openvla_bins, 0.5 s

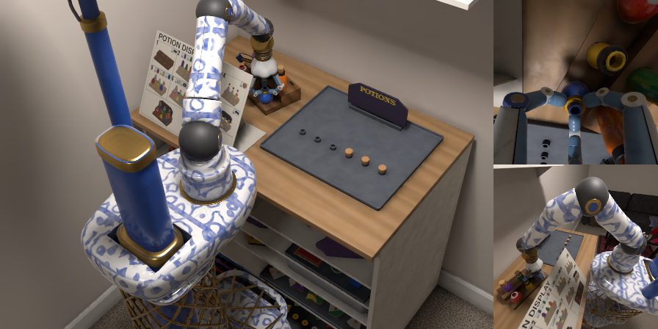R 63 -246 2138, 7 69 72, 85 -42 33, 26, tips 0 -22 132, 18 9 131, -19 9 131. Base. Camera 1409, -7 -70 -71

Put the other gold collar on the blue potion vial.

128 123 122 128 128 128 57 128 125 129 131 130 129 124 130 129 128 128 128
